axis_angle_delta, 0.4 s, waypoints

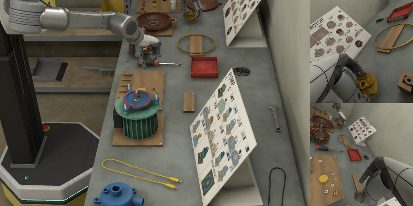R 577 -325 226, 0 0 -100, 71 70 0, 13, tips 15 30 134, 16 71 135, 7 47 81, -11 43 72. L 730 457 42, 1 -1 -100, -88 47 -2, 54, tips 13 -15 134, 26 -84 136, 7 -87 135, -11 -46 60. Base. Camera 754 -1969 1246, -8 80 -59, 100 7 -4

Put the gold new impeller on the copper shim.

right position: 0.0 0.0 0.0; rotation: -0.93 -0.36 -0.05 0.1; gripper: 1.3; thumb: 0.0 0.0 0.0; index: 0.0 0.0 0.0; middle: 0.0 0.0 -0.1; ring: 0.0 0.0 0.0
left position: -0.1 -1.3 3.3; gripper: 4.0; thumb: 0.2 -3.0 -0.6; index: -0.2 1.4 -0.3; middle: 0.0 1.3 -0.3; ring: 0.0 0.0 0.0
base: 0.0 0.0 0.0
